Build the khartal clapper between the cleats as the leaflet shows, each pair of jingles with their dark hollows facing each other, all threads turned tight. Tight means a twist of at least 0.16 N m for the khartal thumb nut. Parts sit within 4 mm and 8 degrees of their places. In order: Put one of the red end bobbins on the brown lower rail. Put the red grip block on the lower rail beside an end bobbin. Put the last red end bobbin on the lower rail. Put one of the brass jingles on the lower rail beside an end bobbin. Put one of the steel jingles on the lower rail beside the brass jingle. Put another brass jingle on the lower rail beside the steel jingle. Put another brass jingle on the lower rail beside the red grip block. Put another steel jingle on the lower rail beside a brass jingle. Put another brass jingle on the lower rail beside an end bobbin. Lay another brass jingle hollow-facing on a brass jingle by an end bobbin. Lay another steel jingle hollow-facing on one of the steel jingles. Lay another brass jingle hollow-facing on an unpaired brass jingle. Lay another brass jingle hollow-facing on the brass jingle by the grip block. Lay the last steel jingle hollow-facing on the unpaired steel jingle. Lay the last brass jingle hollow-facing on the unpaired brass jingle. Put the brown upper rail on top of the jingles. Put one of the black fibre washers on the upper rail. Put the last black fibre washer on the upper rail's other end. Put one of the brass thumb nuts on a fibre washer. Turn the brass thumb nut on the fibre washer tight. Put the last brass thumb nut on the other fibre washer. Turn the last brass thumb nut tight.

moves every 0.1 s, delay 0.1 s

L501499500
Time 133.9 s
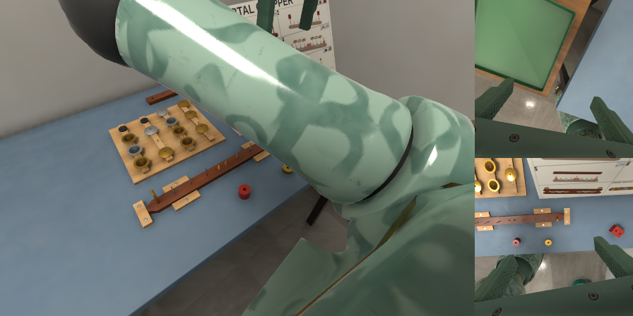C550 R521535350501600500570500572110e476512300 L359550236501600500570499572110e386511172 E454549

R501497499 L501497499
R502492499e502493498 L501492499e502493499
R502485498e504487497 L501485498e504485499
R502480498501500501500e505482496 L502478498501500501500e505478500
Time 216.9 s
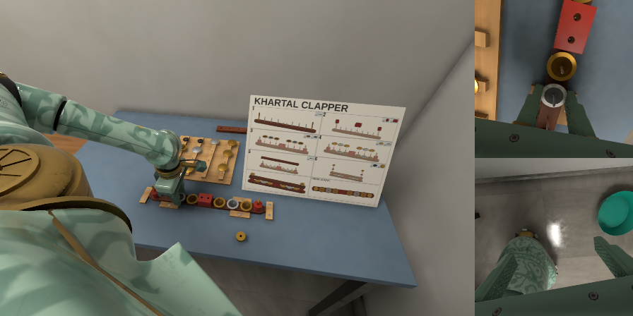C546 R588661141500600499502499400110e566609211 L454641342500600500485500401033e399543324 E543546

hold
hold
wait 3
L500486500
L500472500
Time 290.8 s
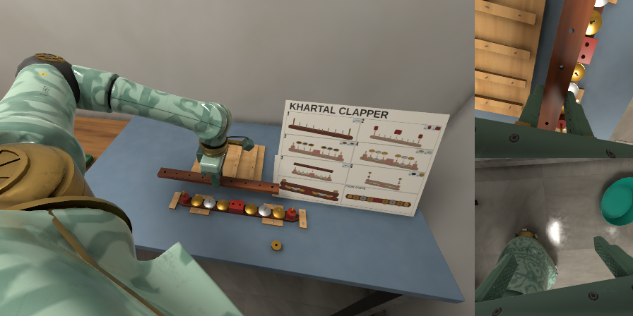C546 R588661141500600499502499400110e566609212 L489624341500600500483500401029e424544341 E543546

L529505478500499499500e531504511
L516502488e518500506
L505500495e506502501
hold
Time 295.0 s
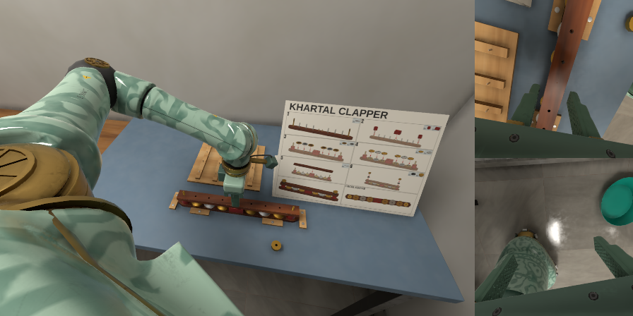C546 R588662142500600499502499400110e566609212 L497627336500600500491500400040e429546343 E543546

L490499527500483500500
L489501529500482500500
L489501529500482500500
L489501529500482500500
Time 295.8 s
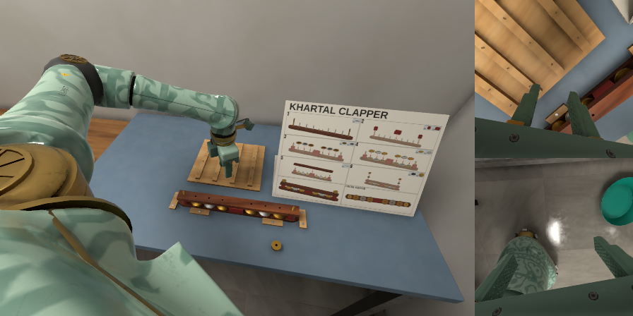C546 R588661142500600499502499400110e566609212 L488627361500600500543500410040e424545341 E543546

L489502528500483500500
L489503528501482500500
L490503528501482500500e506498503
L490503528500482500500
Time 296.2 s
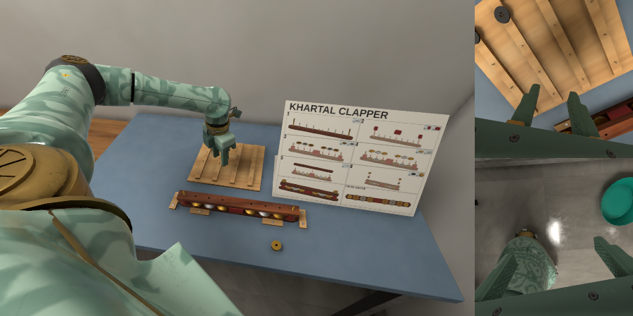C546 R588661142500600499502499400110e566609212 L483629373500600500566500425040e426545342 E543546

L489502529500482500500
L489502528501482500500
L489503528501483500500
L489503528500483500500
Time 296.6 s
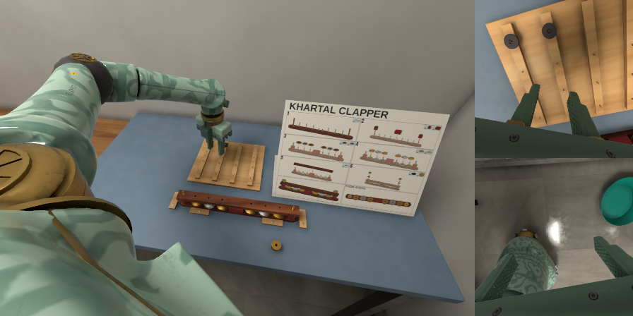C546 R588661141500600499502499400110e566609211 L479630386500600500584500445040e429546343 E543546

L489503528500482500500
L489503528501482500500
L490504527501483500500
L491508524501485500500
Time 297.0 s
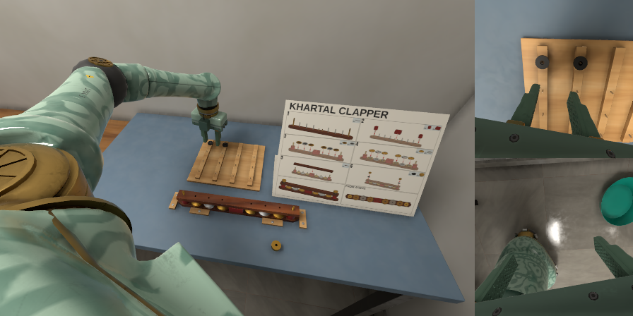C546 R588661141500600499502499400110e566609211 L474631398500600499595500469040e436549345 E543546

L493512518501488500500
L496509510
hold
L499499500501500500500
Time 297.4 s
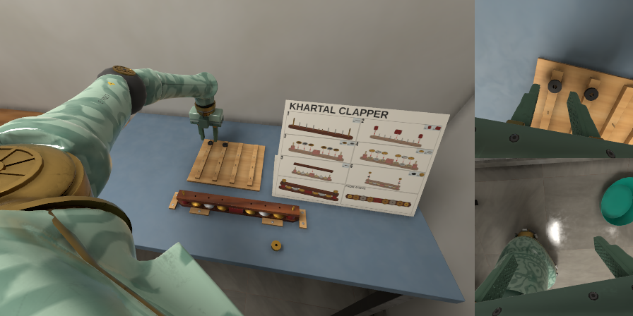C546 R588661141500600499502499400110e566609211 L472635405500600500599500483040e442552345 E543546

hold
hold
L501505501
L502510501
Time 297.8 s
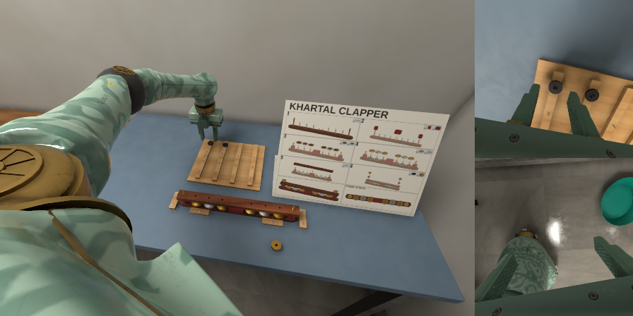C546 R588661141500600499502499400110e566609211 L472635405500600500599500483040e442552345 E543546

L501513500
L500511500
L499506499
L500501500
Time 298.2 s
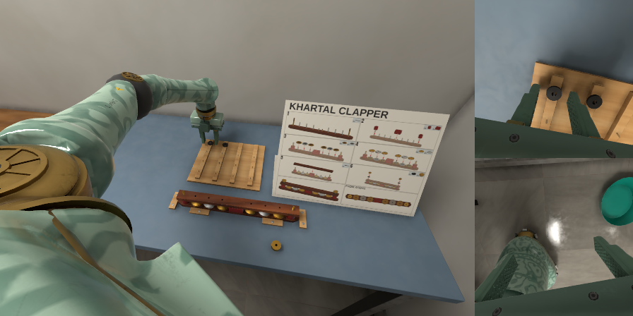C546 R588661141500600499502499400110e566609211 L472640405500600500599500483040e444555345 E543546

hold
hold
L500500499500500500460
hold
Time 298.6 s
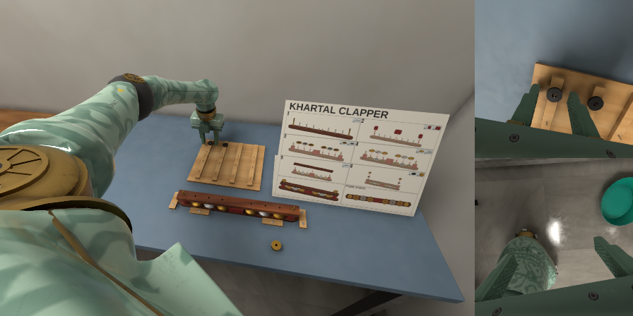C546 R588661141500600499502499400110e566609211 L472640405500600500599500483038e444555345 E543546

hold
hold
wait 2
L500485499
L499472497500502500500
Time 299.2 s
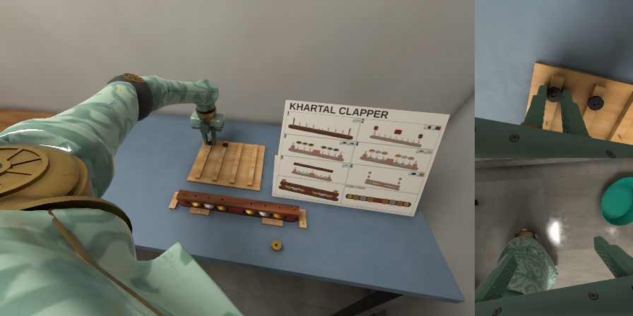C546 R588661141500600499502499400110e566609211 L472640405500600500599500483021e443554345 E543546

L496475487499509500500e477478499
L495485476499516500500e470482495
L494491472499519500500
L494494472499519500500
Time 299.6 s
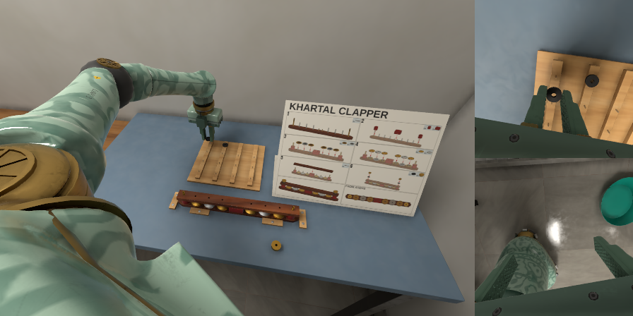C546 R588661142500600499502499400110e566609212 L471631398500600501594500467021e430547343 E543546

L494496471499519500500
L494496471500520500500
L493496472500520500500
L494496472499519500500
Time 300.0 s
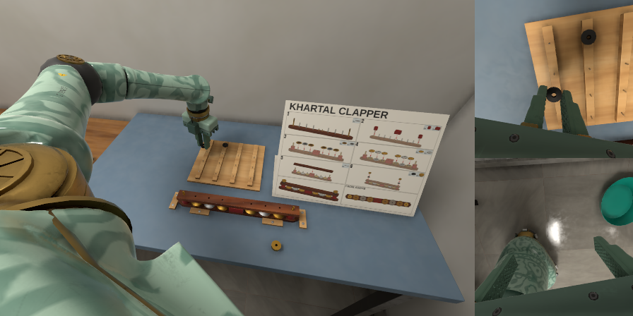C546 R588661141500600499502499400110e566609211 L468629386500600501581501441021e419544339 E543546

L494496472499519501500
L494496471499519501500
L494496471499519500500
L494496472499519500500
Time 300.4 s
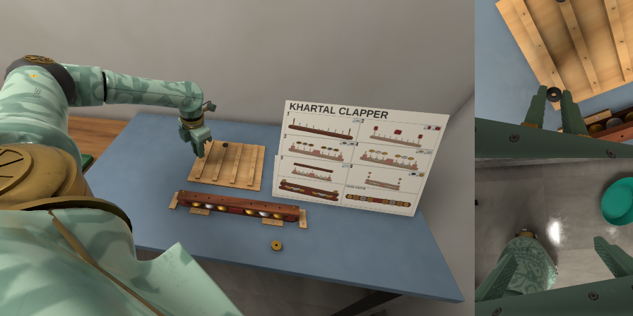C546 R588661141500600499502499400110e566609212 L465627373500600500561501421021e411543334 E543546

L494496472499519500500
L494496472500519500500
L494496471500519500500
L494496471499519501500
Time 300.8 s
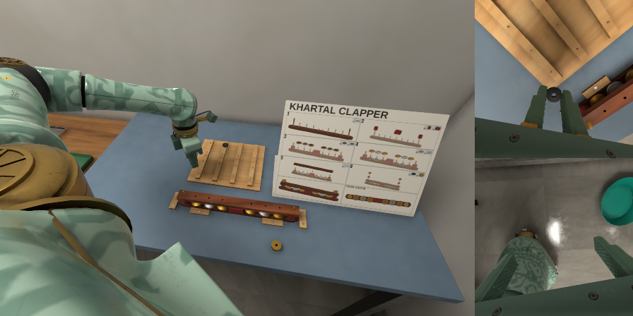C546 R588661141500600499502499400110e566609211 L463625361500600501535501406021e403542329 E543546

L494496472499519501500
L494496473499519500500
L494496472499519500500
L494496472500519500500
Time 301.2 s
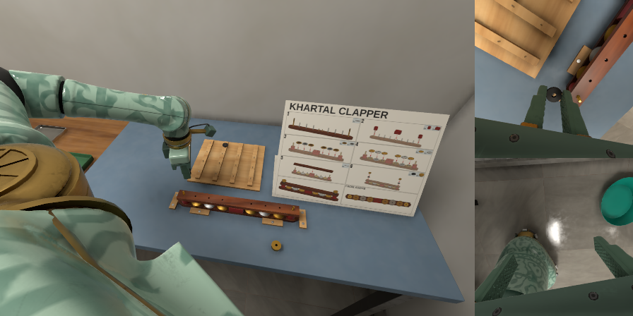C546 R588661141500600499502499400110e566609212 L460624349500600500507500400021e398541323 E543546

L495497476500516500500
L496497481500513500500
L497498489
L499499497499502500500
